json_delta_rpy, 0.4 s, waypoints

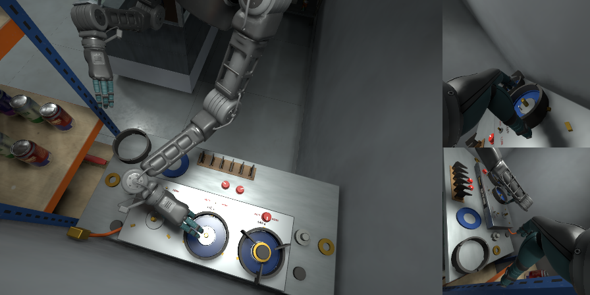R 432 -48 294, 41 2 -91, 30 94 15, 96, tips 15 -12 123, 21 106 124, 4 106 125, -13 107 122. L 514 448 162, -9 40 -91, 21 -89 -41, 96, tips 15 11 123, 24 -104 125, 6 -105 126, -10 -39 70. Base. Camera 500 552 917, -31 -27 -91, -72 70 4

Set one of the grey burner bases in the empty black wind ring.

{"right": {"position": {"x": 0.2, "y": 0.8, "z": 0.8}, "rotation": {"roll": -0.1, "pitch": 0.3, "yaw": -0.5}}, "left": {"position": {"x": -1.4, "y": 1.4, "z": 0.0}, "grip": 0.92, "thumb": {"thumb_x": 0.0, "thumb_y": -13.5, "thumb_z": 1.8}, "index": {"index_x": 0.0, "index_y": 7.9, "index_z": 1.0}, "middle": {"middle_x": 0.0, "middle_y": 7.6, "middle_z": -0.1}, "ring": {"ring_x": 0.0, "ring_y": -1.0, "ring_z": -4.0}}, "base": {"forward": -0.4, "left": -0.6, "turn_left": 0.0}}
